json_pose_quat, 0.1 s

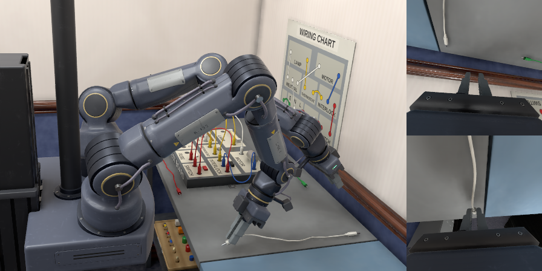R 375 -141 42, -47 -1 -88, 2 -100 0, 11. L 721 -43 129, 61 10 -78, -16 99 0, 19. Base. Camera -14 -1137 750, 26 89 -37, 96 -26 6
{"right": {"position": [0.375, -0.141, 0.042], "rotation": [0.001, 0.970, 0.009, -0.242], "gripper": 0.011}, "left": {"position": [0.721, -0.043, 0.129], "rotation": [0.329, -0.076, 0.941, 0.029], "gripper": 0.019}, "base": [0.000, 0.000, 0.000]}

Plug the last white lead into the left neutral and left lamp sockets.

{"right": {"position": [0.379, -0.141, 0.047], "rotation": [0.001, 0.985, 0.009, -0.170], "gripper": 0.000}, "left": {"position": [0.716, -0.050, 0.124], "rotation": [0.343, -0.063, 0.937, 0.026]}}
